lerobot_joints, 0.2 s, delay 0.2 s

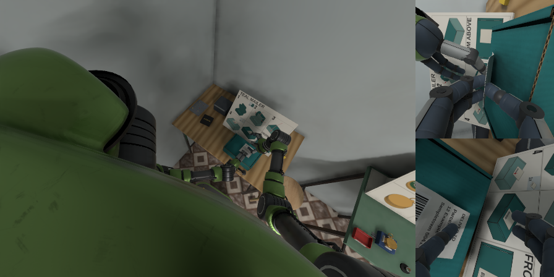R joints -13 12 77 19 -100 -16, 551 -17 124, 35 54 -77, 82 22 53, 75, tips 0 -47 146, 12 45 147, -12 46 147. L joints -49 -15 91 -27 -51 51, 449 -12 114, 95 -17 -26, -26 5 -97, 0, tips 0 7 144, 12 -6 146, -12 -6 146. Torso joints 791. Base. Camera 84 32 974, 35 22 -91, 53 -85 0
{"right_j1.pos": -12.5, "right_j2.pos": 12.4, "right_j3.pos": 76.9, "right_j4.pos": 18.8, "right_j5.pos": -100.3, "right_j6.pos": -16.3, "right_grip.pos": 60, "right_thumb_x.pos": 0.0, "right_thumb_y.pos": -46.9, "right_thumb_z.pos": 145.8, "right_index_x.pos": 11.5, "right_index_y.pos": 45.3, "right_index_z.pos": 146.9, "right_middle_x.pos": -11.5, "right_middle_y.pos": 45.9, "right_middle_z.pos": 146.9, "left_j1.pos": -48.7, "left_j2.pos": -14.9, "left_j3.pos": 90.9, "left_j4.pos": -27.4, "left_j5.pos": -50.6, "left_j6.pos": 51.1, "left_grip.pos": 0, "left_thumb_x.pos": 0.0, "left_thumb_y.pos": 6.5, "left_thumb_z.pos": 144.1, "left_index_x.pos": 11.5, "left_index_y.pos": -5.5, "left_index_z.pos": 146.0, "left_middle_x.pos": -11.5, "left_middle_y.pos": -5.7, "left_middle_z.pos": 146.2, "t1.pos": 790.8, "forward.pos": 0.0, "left.pos": 0.0, "turn_left.pos": 0.0}

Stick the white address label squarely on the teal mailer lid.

{"right_j1.pos": -12.5, "right_j2.pos": 12.9, "right_j3.pos": 73.9, "right_j4.pos": 18.6, "right_j5.pos": -98.2, "right_j6.pos": -17.1, "right_grip.pos": 60, "right_thumb_x.pos": 0.0, "right_thumb_y.pos": -46.8, "right_thumb_z.pos": 145.5, "right_index_x.pos": 11.5, "right_index_y.pos": 45.6, "right_index_z.pos": 146.9, "right_middle_x.pos": -11.5, "right_middle_y.pos": 45.9, "right_middle_z.pos": 146.8, "left_j1.pos": -48.6, "left_j2.pos": -14.9, "left_j3.pos": 90.8, "left_j4.pos": -27.2, "left_j5.pos": -50.6, "left_j6.pos": 50.9, "left_grip.pos": 0, "left_thumb_x.pos": 0.0, "left_thumb_y.pos": -5.5, "left_thumb_z.pos": 138.1, "left_index_x.pos": 11.5, "left_index_y.pos": 6.3, "left_index_z.pos": 140.2, "left_middle_x.pos": -11.5, "left_middle_y.pos": 6.2, "left_middle_z.pos": 140.3, "t1.pos": 790.7, "forward.pos": -0.1, "left.pos": 0.0, "turn_left.pos": 0.0}
